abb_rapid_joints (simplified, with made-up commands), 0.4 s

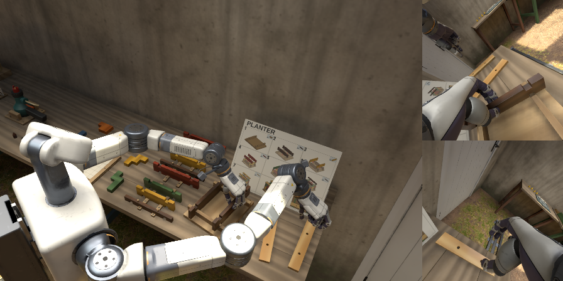R joints 89 27 -82 46 47 -90 83, 748 -363 996, 0 0 -100, 41 -91 0, 54, tips 15 12 124, 24 81 125, 6 81 125, -10 40 66, -22 39 59. L joints 80 11 -83 69 92 -55 -20, 606 -100 929, -1 -3 -100, -28 96 -3, 8, tips 15 -36 124, 24 -59 126, 7 -59 125, -10 -43 56, -22 -42 51. Torso joints 672. Base. Camera -14 -735 1994, 47 60 -64, 80 -60 2
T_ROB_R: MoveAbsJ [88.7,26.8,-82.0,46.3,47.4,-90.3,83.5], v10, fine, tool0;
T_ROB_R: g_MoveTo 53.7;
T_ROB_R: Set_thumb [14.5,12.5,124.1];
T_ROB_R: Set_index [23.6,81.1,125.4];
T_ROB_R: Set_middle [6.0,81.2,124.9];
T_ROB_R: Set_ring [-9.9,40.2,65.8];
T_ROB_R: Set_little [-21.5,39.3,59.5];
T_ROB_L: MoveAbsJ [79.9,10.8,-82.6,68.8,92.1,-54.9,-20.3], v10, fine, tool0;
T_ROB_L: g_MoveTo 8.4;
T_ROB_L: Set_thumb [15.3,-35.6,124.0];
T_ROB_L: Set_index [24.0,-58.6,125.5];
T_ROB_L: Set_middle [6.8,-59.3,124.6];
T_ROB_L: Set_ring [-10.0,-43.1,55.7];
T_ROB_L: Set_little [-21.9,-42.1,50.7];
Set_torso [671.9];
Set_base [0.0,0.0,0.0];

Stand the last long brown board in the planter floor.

T_ROB_R: MoveAbsJ [88.7,26.8,-82.0,46.2,47.4,-90.3,83.4], v10, fine, tool0;
T_ROB_R: g_MoveTo 54.0;
T_ROB_R: Set_thumb [14.7,12.2,124.1];
T_ROB_R: Set_index [23.6,81.3,125.5];
T_ROB_R: Set_middle [6.0,81.3,124.9];
T_ROB_R: Set_little [-21.0,39.7,58.8];
T_ROB_L: MoveAbsJ [78.3,10.5,-82.9,68.1,91.3,-53.9,-21.2], v50, fine, tool0;
T_ROB_L: g_MoveTo 0.0;
T_ROB_L: Set_thumb [18.8,-59.7,114.0];
T_ROB_L: Set_index [21.2,-45.3,120.5];
T_ROB_L: Set_middle [5.7,-47.6,118.8];
T_ROB_L: Set_ring [-10.1,-43.3,55.6];
T_ROB_L: Set_little [-21.2,-41.2,51.4];
Set_base [0.0,-0.1,0.0];
